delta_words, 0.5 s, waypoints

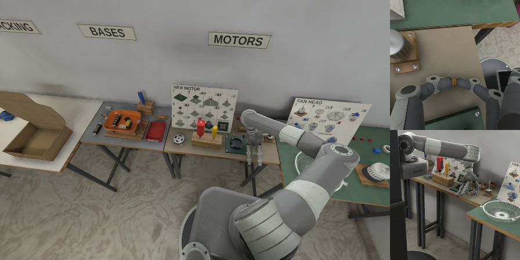R 407 901 445, 40 88 -27, -36 -12 -92, 9, tips 0 -19 158, 30 123 158, 0 13 161, -30 122 160. Base. Camera 909, 0 83 56, 100 0 0

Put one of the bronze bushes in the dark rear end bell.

R down 1 tipaway 0 close 9t500501498i500493506m500496498r500494505
